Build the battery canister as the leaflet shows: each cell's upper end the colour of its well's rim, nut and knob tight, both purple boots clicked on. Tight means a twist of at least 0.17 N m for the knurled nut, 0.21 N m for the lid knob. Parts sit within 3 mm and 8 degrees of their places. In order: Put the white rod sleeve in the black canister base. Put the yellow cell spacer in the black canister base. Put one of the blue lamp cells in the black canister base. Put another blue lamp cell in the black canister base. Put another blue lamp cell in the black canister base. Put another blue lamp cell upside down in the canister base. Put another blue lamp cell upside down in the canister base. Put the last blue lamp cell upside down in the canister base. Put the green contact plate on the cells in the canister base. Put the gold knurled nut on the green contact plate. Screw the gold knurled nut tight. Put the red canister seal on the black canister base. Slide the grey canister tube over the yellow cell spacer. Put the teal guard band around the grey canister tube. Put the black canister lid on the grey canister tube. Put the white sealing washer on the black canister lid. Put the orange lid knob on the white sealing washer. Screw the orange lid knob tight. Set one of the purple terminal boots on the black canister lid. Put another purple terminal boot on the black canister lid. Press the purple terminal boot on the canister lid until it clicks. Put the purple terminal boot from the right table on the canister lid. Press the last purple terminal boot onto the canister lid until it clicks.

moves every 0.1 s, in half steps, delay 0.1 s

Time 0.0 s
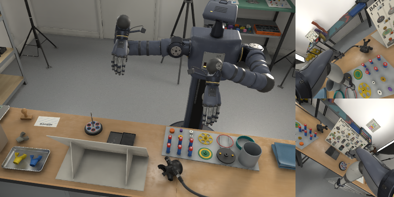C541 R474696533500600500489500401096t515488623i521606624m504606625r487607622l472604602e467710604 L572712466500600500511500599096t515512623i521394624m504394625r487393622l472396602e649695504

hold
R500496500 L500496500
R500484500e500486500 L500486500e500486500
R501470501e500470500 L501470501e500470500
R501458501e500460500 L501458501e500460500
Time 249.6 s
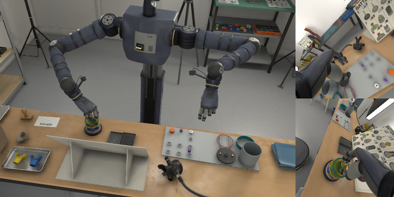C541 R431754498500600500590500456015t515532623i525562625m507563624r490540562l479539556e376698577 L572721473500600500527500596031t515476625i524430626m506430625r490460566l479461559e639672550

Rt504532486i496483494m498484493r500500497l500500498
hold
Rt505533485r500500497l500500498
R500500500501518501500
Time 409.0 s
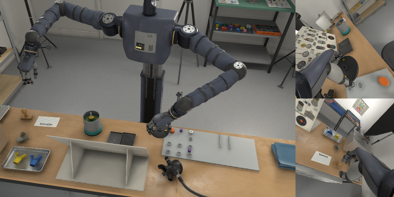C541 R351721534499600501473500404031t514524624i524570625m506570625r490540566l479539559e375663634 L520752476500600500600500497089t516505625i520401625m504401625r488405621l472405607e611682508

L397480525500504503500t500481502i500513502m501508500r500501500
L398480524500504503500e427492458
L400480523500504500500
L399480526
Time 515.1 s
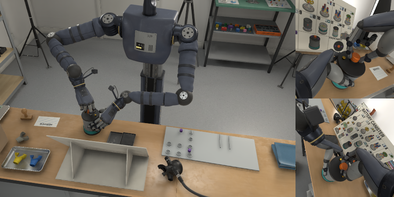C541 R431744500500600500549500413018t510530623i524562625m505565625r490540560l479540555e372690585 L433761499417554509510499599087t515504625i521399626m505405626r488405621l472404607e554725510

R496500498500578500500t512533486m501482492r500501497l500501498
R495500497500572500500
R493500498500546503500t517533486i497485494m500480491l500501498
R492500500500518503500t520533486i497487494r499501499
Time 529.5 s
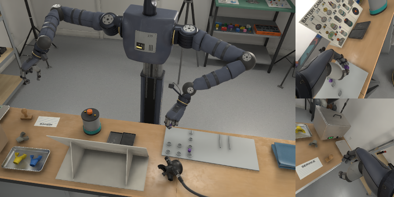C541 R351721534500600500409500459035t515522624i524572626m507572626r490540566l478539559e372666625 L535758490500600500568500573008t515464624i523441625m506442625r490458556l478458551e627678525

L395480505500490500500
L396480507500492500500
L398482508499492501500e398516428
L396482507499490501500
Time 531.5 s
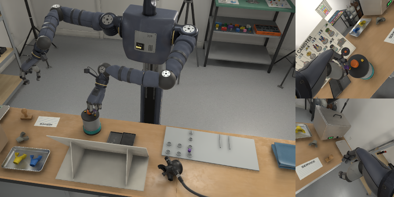C541 R350721533500600500409500459035t515522624i524572626m507572626r490540566l478539559e372666625 L438740496500600500543500590008t514465624i523441625m506442625r490457556l478458551e527689498

hold
hold
L501502499
L501506499
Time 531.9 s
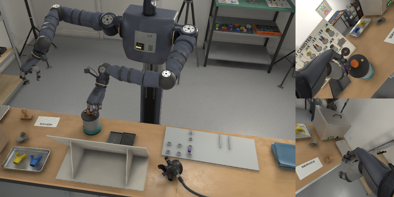C541 R350721533501600500409500459035t515522624i524572626m507572626r490540566l478539559e372666625 L438740496500600500543500590008t514465624i523441625m506442625r490457556l478458551e528689498

L501510499
L500510497
L499510499500500503500
L500510500
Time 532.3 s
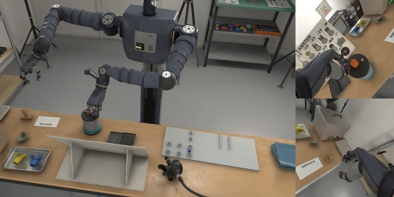C541 R350721533500600500409500459035t515522624i524572626m507572626r490540566l478539559e372666625 L438742496500600500543500590008t514465624i523441625m506442625r490457556l478458551e528690498

L501510499
L501510499
L500510500t502489496i499507498m499505498
L500510500
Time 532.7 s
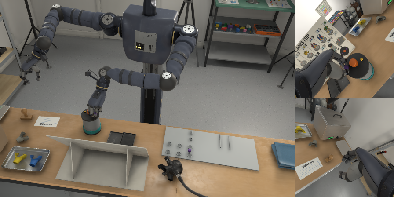C541 R350721533500600500409500459035t515522624i524572626m507572626r490540566l478539559e372666625 L438745496499600500543501590008t514465624i523441625m506442625r490457556l478458551e528692498

L501508501
hold
hold
hold
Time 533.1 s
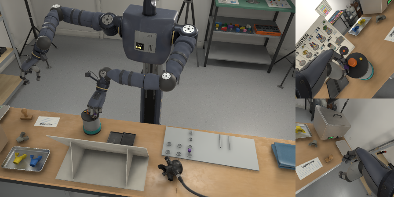C541 R350721533501600500409500459035t515522624i524572626m507572626r490540566l478539559e372666625 L438746496499600500543501590007t514464624i524441626m506442625r490457556l478458551e528693498

Lt503483494i498511496m500508496
Lt503476490i497514494m500512494
Li497515494
L500500500t503475490
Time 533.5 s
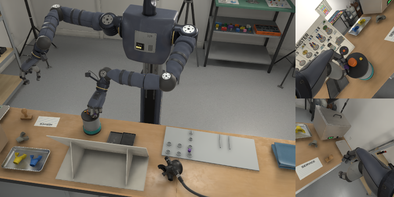C541 R350721533501600500409500459035t515522624i524572626m507572626r490540566l478539559e372666625 L438746496499600500543501590006t514463624i524441625m506443624r490457556l478458551e528693498

hold
hold
hold
L500502500
L500504500
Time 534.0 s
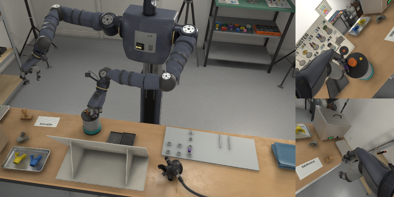C541 R350721533500600500409500459035t515522624i524572626m507572626r490540566l478539559e372666625 L438746496499600500543501590006t514463624i524441625m506443625r490457556l478458551e528693499

L501506499
L501508499
L501510499
L501514499
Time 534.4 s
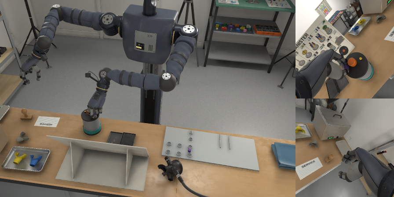C541 R351721534500600500409500459035t515522624i524572626m507572626r490540566l478539559e372666625 L438746496499600500543501590006t514463624i524441625m506443625r490457556l478458551e528693499

L501516499e500518506
hold
hold
hold
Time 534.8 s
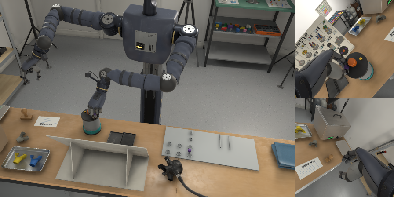C541 R351721534500600500409500459035t515522624i524572626m507572626r490540566l478539559e372666625 L438747496498600500543501590006t514463624i524441625m506443625r490457556l478458551e528695499

L501518499
L501520499
L501522499
L501526499t504474488m499512494
hold
L497502497500500500500
hold
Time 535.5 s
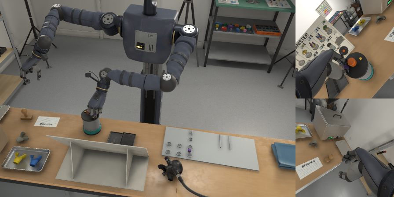C541 R351721534500600500409500459035t515522624i524572626m507572626r490540566l478539559e372666625 L438747496498600499543502590005t514463624i524441625m505443625r490457556l478458551e528695499

hold
L500502497
hold
hold
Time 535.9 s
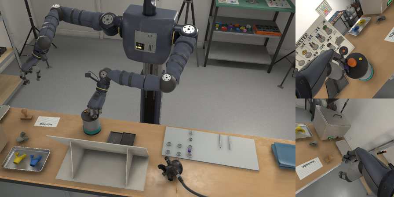C541 R351721534500600500409500459035t515522624i524572626m507572626r490540566l478539559e372666625 L438746496498600500543501590005t513463624i524442625m505444624r490457556l478458551e529695499

Lt504477491i498511496m500510496
Lt502490497i499505498m500504498
Lt500501500i500499500m500499500
Lt500502500i500498500m500498500
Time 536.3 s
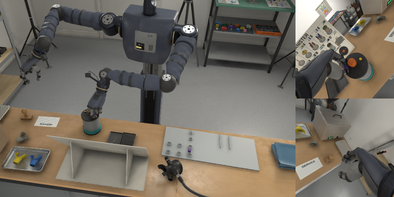C541 R351721534500600500409500459035t515522624i524572626m507572626r490540566l478539559e372666625 L438746496498600500543501590006t513464624i524442625m505444625r490457556l478458551e529695499

Lt500502500i500497500m500497500
Lt500503500i500496500m500496500
Lt501506500i500494500m500493500r500501502l501502502
Lt502507500m501494500r500502506l500501503
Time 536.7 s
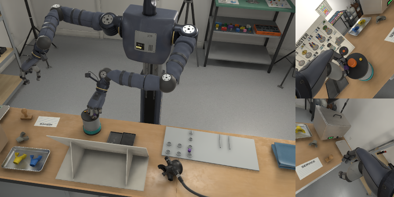C541 R350721533500600500409500459035t515522624i524572626m507572626r490540566l478539559e372666625 L437746495498600500543501590012t513466624i524439625m505440625r490457556l478458551e528695499

Lt502508501r500501505l501502506
Lt502507501r500501503l500501504
Lt502506501r500500502
Lm500500501r500500502l500500502
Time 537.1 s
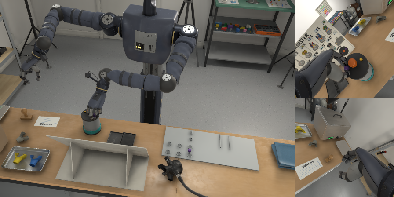C541 R350721533500600500409500459035t515522624i524572626m507572626r490540566l478539559e372666625 L437746495498600499543501590023t515472624i524434625m506434625r490459561l479460556e529695499

L501500501r500500502
Lr500500502
L500500500t500503501r500501503l501501502
Lt500494499i499503499m500503499r500500501l501501501
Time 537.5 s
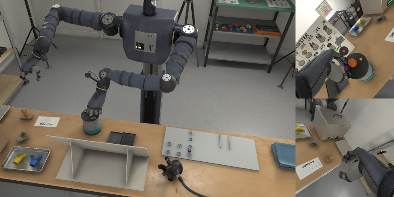C541 R350721533500600500409500459035t515522624i524572626m507572626r490540566l478539559e372666625 L438746495498600500543501590026t516475624i524434625m506434626r490459564l478460558e529695499

Lt500487498i499506499m500505498r500500498l501500498
L500498500t500484496i499507498m500506497
L507482499500502500500t499502501i500498501m500497501r500500502l500500501
L516462494500504500500t499508501i501494501m500494501r500500502l500500502
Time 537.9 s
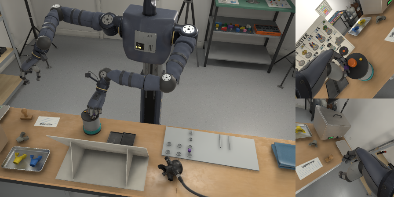C541 R350721533500600500409500459035t515522624i524572626m507572626r490540566l478539559e372666625 L438746495498600500543501590011t516465623i523439624m506440623r490459563l479461557e529695499

L546474486500512500500t499510502i501493501m500494502
L579500477500522500500t500504501i500497501r500500501l500500501e594492470
L596516473500528500500i500499500e618494473
L599518470501530499500i500501500
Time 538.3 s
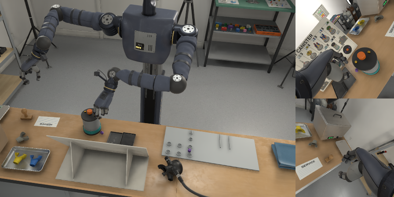C541 R350722533501600500409501459035t515522624i524572626m507572626r490540566l478539559e372666625 L450743492498600499554502584027t515474625i524432626m506433625r490460566l479461559e540692494

L598518471501528499500t500499500
L596518473500528500500
L595520474500528500500e616486509
L596520473501528499500e608478516
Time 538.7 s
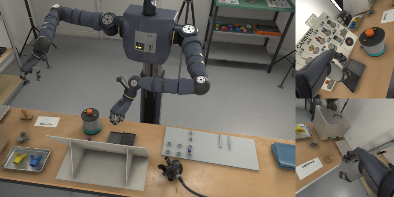C541 R350721533501600500409501459035t515522624i524572626m507572626r490540566l478539559e372666625 L472747485498600500571502570025t515473625i524433625m506433626r490460566l479461560e567692492

L598516471501528499500e605478524
L598516474500526500500e597480531
L596518476500526500500e589474533
L596518476501528499500
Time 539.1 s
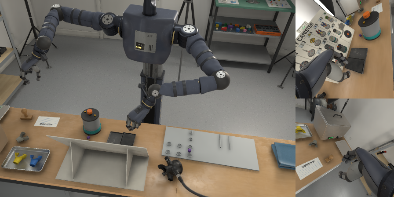C541 R351721533501600500409500459035t515522624i524572626m507572626r490540566l478539559e372666625 L493751479499600500584501554025t515473625i524433625m506433626r490460566l479461560e591687497

L598518474501528499500
L598518474500526500500
L598518474499526499500
L598518477499528499500
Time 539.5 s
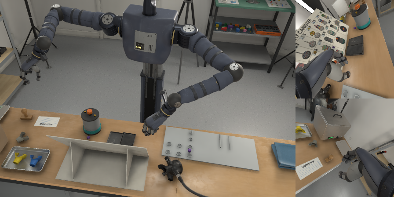C541 R350721533501600500409501459035t515522624i524572626m507572626r490540566l478539559e372666625 L515755473499600500594501535025t515473625i524433625m506433626r490460566l479461560e608681506

L598518477500528500500
L598518477501526499500
L596518478501526499500
L596518478500528500500
